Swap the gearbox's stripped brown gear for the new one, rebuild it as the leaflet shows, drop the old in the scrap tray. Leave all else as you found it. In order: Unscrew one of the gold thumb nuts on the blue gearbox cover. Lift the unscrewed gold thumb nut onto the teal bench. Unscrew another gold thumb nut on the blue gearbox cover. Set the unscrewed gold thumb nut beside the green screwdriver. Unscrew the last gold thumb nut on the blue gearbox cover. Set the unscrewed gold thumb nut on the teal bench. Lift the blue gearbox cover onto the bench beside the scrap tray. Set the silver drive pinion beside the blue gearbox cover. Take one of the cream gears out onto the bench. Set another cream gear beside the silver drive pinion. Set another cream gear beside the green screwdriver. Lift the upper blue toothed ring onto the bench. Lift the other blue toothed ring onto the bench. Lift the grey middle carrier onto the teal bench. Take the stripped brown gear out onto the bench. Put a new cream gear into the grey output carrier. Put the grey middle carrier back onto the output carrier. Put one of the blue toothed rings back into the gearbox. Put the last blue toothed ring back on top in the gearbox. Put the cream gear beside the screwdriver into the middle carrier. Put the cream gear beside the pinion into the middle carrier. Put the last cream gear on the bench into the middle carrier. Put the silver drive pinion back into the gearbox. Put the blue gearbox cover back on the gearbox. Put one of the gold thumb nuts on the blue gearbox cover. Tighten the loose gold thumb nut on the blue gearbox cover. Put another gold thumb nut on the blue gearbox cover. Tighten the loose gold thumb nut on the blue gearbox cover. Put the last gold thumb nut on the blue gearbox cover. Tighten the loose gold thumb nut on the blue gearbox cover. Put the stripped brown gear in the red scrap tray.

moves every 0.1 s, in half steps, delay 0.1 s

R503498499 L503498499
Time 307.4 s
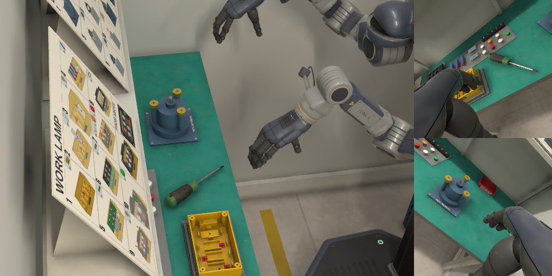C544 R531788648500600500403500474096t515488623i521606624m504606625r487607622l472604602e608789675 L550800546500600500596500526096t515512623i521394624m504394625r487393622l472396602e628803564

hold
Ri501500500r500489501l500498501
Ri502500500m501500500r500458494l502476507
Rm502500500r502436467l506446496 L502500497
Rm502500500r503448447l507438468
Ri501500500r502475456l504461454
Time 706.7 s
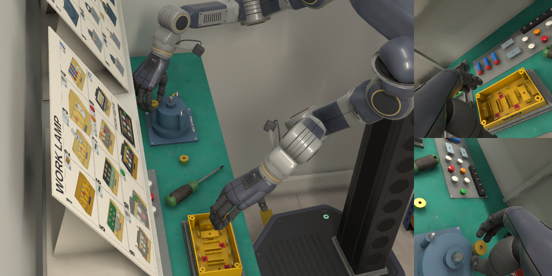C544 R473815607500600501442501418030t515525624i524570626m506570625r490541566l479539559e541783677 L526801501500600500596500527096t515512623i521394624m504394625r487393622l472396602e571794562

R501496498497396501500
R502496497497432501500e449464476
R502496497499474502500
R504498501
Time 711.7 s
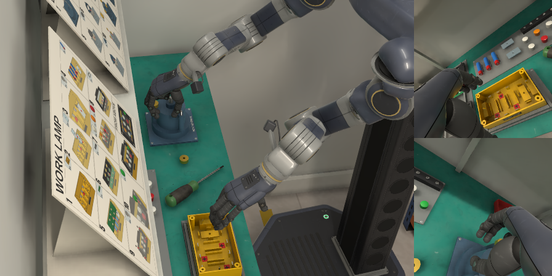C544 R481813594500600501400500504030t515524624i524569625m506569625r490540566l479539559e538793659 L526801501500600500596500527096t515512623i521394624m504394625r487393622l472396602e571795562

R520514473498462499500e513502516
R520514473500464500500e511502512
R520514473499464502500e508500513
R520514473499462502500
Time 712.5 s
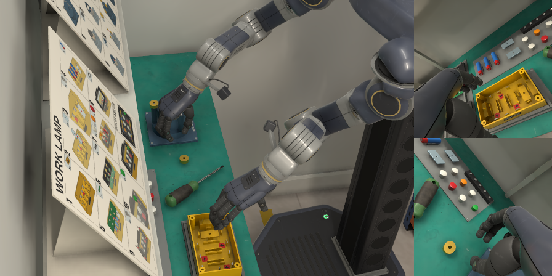C544 R489820582500600500416500446030t515524624i524569625m506569625r490540566l479539559e541793665 L526801501500600500596500527096t515512623i521394624m504394625r487393622l472396602e571795562

R518518473500464500500
R518522476500462500500e489486509
R515522481499468502500e492486509
R511520488497478501500
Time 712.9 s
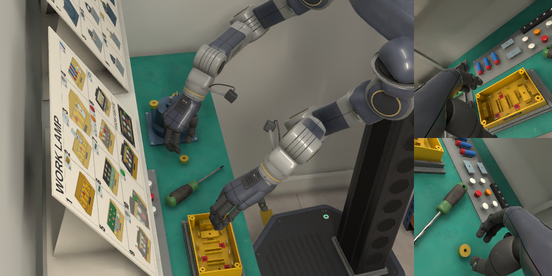C544 R493825577500600501434500425030t515524624i524569625m506569625r490540566l479539559e540791666 L526801500500600500596500527096t515512623i521394624m504394625r487393622l472396602e571795562

R506514494498488499500
R503504499500496500500
hold
hold
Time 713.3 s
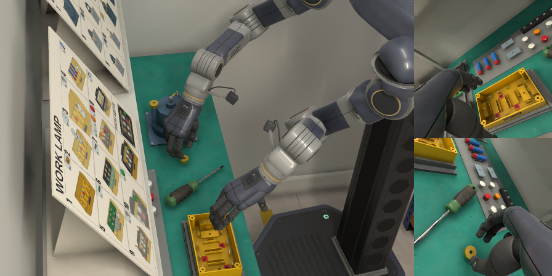C544 R494828575500600500440500420030t515524624i524569625m506569625r490540566l479539559e540790667 L526801501500600500596500527096t515512623i521394624m504394625r487393622l472396602e571794562

hold
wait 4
R504520501
R504542501
R504544501
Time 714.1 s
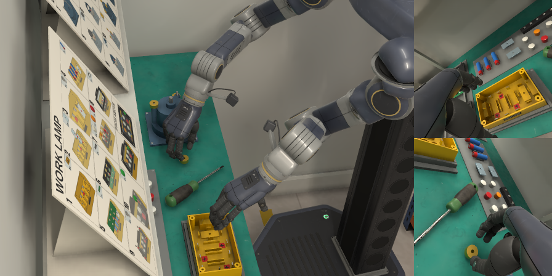C544 R494831575500600500440500420030t515524624i524569625m506569625r490540566l479539559e541790667 L526801500500600500596500527096t515512623i521394624m504394625r487393622l472396602e571794562

R503530499
R503516499
hold
hold
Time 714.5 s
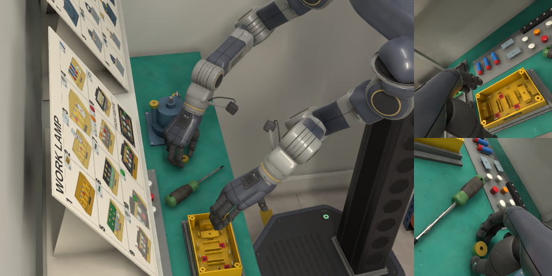C544 R494836575500600500440500420030t515524624i524569625m506569625r490540566l479539559e544793667 L526801500500600500596500527096t515512623i521394624m504394625r487393622l472396602e571794562

hold
Rt500504500i500497500m500496500
hold
Rt500504500
Rt500504500i500497500m500496500
Ri500497500
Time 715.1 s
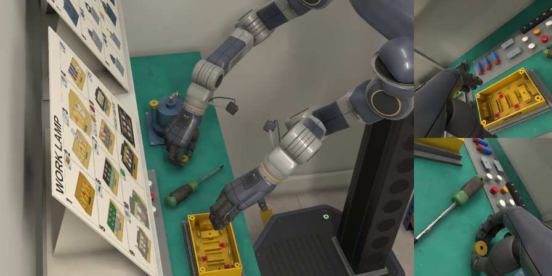C544 R494836576500600500440500420023t515528624i524566625m506565625r490540566l479539559e544793667 L526801501500600500596500527096t515512623i521394624m504394625r487393622l472396602e571794562

Rt500499500m500496500
Ri500497500m500501500
Ri500497501
Ri500497501
Ri500496500
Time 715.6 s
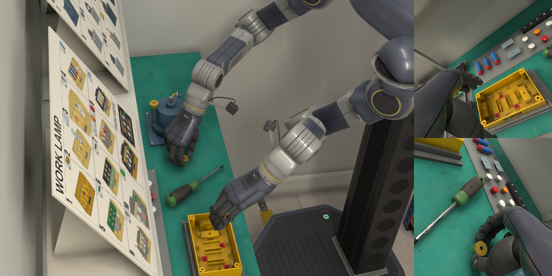C544 R494836575500600500440500420022t515527624i524563625m506564625r490540566l479539559e544793667 L526801500500600500596500527096t515512623i521394624m504394625r487393622l472396602e571794562

Ri500498499
Rt500505499i500497499m500498499r500500499
Rt500507499m500497499r500500497l500500498
hold
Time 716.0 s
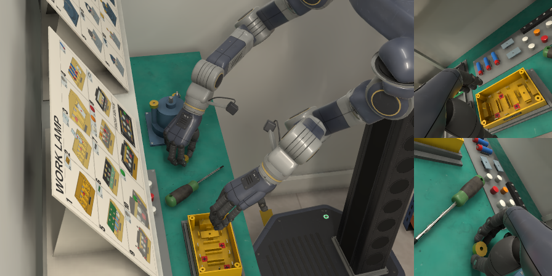C544 R494836575500600500440500420021t515527624i524561625m506565625r490540566l479539559e544793667 L526801500500600500596500527096t515512623i521394624m504394625r487393622l472396602e571794562

R502494501i499497499r500500497l501500497
R502488501t501506498i499496498m500497499r500500497
R502480501500496500500t501507498m500496499l501501498
R502476501500490500500i499496499r500500497l500500498
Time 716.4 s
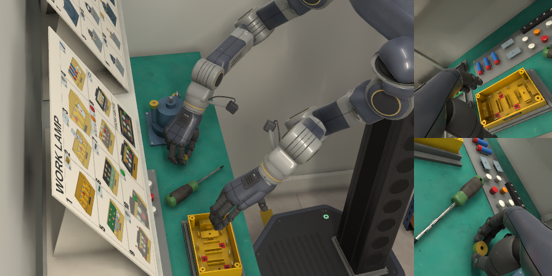C544 R494835576500600500440500420018t515529624i524560625m506564625r490540562l479539556e543793667 L526801500500600500596500527096t515512623i521394624m504394625r487393622l472396602e571794562

R501470506500482500500t501508498m500496499l500500498
R501464513500472500500r500501497l500500498
R499462519500464500500i499495499r500501497l500501498
R498464521500462500500t501509498l500501498
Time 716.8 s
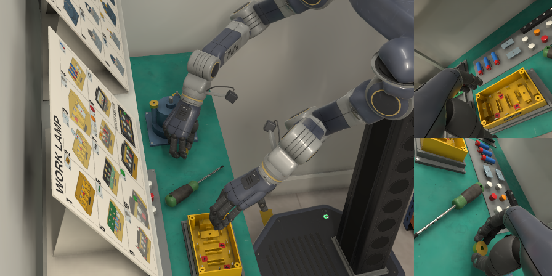C544 R494829577500600500451500413018t515529624i524560625m506564625r490540559l479540554e539788670 L526801500500600500596500527096t515512623i521394624m504394625r487393622l472396602e571794562

R500468522500464500500m500495498r500501498e474460521
R500470522500464500500l500501499
R500472522500462500500i499495498r500501499l500501499
R500472522501462498500t501510498r500501499
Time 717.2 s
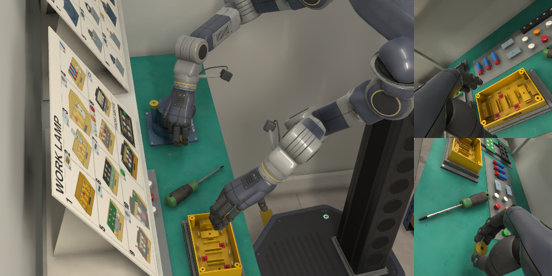C544 R494822582499600500478500403017t515529624i524559625m506564625r490541557l478541552e534780675 L526801501500600500596500527096t515512623i521394624m504394625r487393622l472396602e571795562

R500474522501464498500
R499474523500464500500m500495498r499501499
R499474523500462500500
R500474522500462500500t501511497
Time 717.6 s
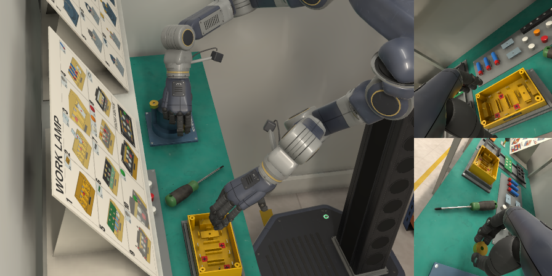C544 R493817586500600500502500400017t515529624i523559625m506563625r490542556l478542551e531775676 L526801501500600500596500527096t515512623i521394624m504394625r487393622l472396602e571795562

R500476522500462500500m500494498
R499476523500464500500e479474496
R500478522500464500500e477472494
R500480522501464498500
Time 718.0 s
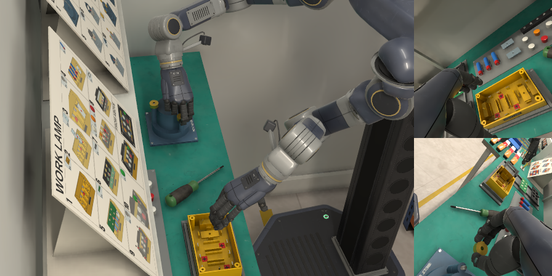C544 R492811592500600500534500406017t515530624i523559625m506563625r490543556l478542551e527770675 L526801501500600500596500527096t515512623i521394624m504394625r487393622l472396602e571795562

R500482522501462498500
R501486520500462500500
R501492520500464500500
R499498519502464501500
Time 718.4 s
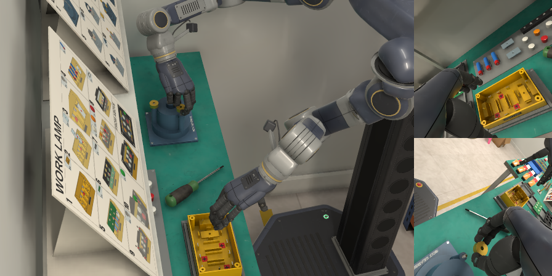C544 R492808597500600499559500419017t515530624i523559625m506563625r490543556l478542551e523766673 L526801501500600500596500527096t515512623i521394624m504394625r487393622l472396602e571795562

R501506513502468501500
R503514507500476500500e487492484
R502514504501484498500
hold
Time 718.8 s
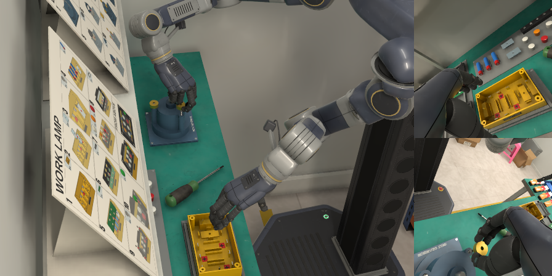C544 R492809600500600499576500435017t515530624i523559625m506563625r490543556l478542551e520764670 L526801501500600500596500527096t515512623i521394624m504394625r487393622l472396602e571794562

R503502499
R503500499
hold
R503500499
R503504502
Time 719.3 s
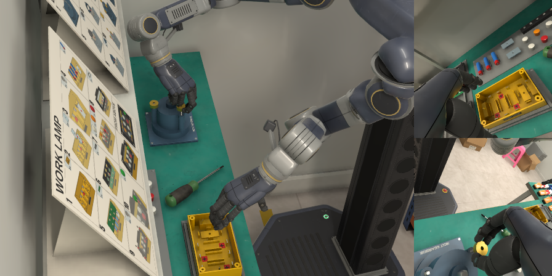C544 R492810600500600500578500437017t515530624i523559625m506563625r490543556l478542551e520764669 L526801501500600500596500527096t515512623i521394624m504394625r487393622l472396602e571794562

R505510503
R504514501
R503514499
R501510498
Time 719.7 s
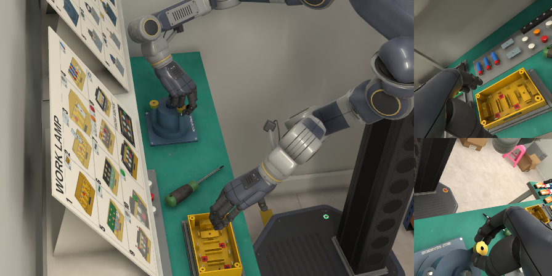C544 R492813601500600500578500437017t515530624i523559625m506563625r490543556l478542551e520765670 L526801501500600500596500527096t515512623i521394624m504394625r487393622l472396602e571794562

R501506498
R504502498499500502500
hold
hold
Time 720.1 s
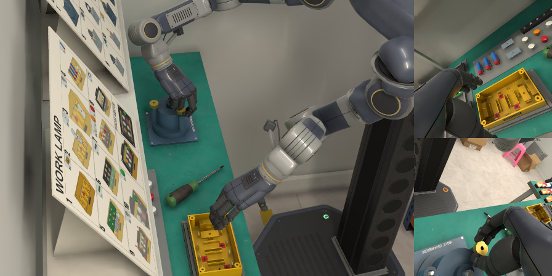C544 R492814601500600500578500437017t515529624i523559625m506563625r490543556l478542551e521766669 L526801501500600500596500527096t515512623i521394624m504394625r487393622l472396602e571794562

R501500498
R501500498500502500500
R501500498500506500500i500497500
R501500498500514500500
R502500497500544500500e526512529
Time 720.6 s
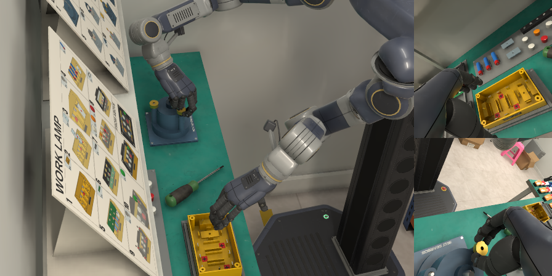C544 R492814601500600500576500435017t515529624i524559625m506563625r490543556l478542551e521766670 L526801501500600500596500527096t515512623i521394624m504394625r487393622l472396602e571794562

R502500497502576501500t500510498i499497499m500495498
R501500498502598501500t500508498i499498499m500496498
R501502498500608500500t500506498i499499499m500497498e577536554
R499500497499608502500t500505499m500497499r500500501
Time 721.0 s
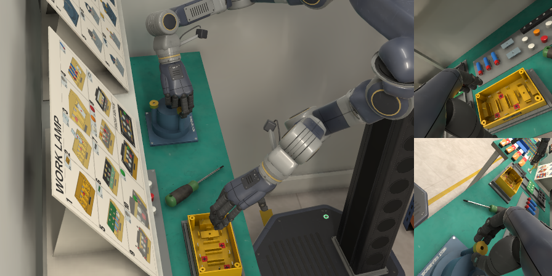C544 R492814600500600501526501404017t515530624i524560626m506564625r490543556l478542551e531771679 L526801501500600500596500527096t515512623i521394624m504394625r487393622l472396602e571794562

R498500499499600502500t500506498i499497499m499495498l501500501
R498498499497566501500t501511497i499495498m499493497
Rt501515496i499492498m499491497
R498498499500504500500t501516495
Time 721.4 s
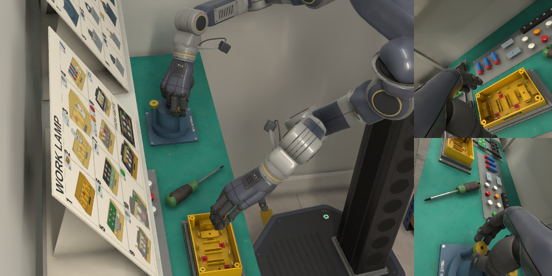C544 R492814600500600499468499405017t516530624i524560625m506563624r490543557l478542552e544777685 L527801501500600500596500527096t515512623i521394624m504394625r487393622l472396602e571795562

R500498500502500501500t501517495i498492498r500501499l500500499
Rt500516495i498494498
Rt500513496i498496498m500494497
Rt500509498i499497499m500496498
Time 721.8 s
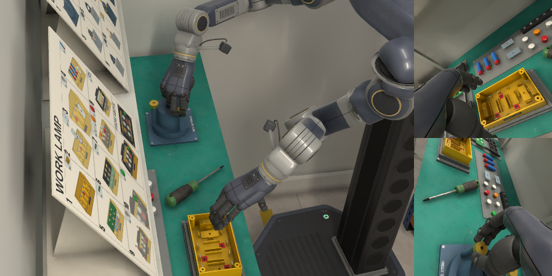C544 R492814600500600500467500405016t516530624i524559625m505563624r490543556l478542551e544777686 L526801501500600500596500527096t515512623i521394624m504394625r487393622l472396602e571795562

Rt500503499i500499499m500498499
Rt500499500i501500500m500501500
Rt500498500i500501500m500502500
Rt500497500i500503500m500503500
Rt500496500i499504500m500504500
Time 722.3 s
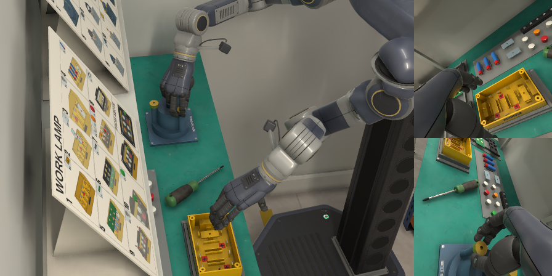C544 R492814600500600500467500405020t516528624i525561626m506565624r490543556l478542551e544777686 L526801501500600500596500527096t515512623i521394624m504394625r487393622l472396602e571795562

Rt499496500i500509500r500498503l500500503
Rt499498500i499509500m500502501r500499503l500499503
Ri500505500m501501501r500498506l501498506
Rm501501501r500499503l501499504
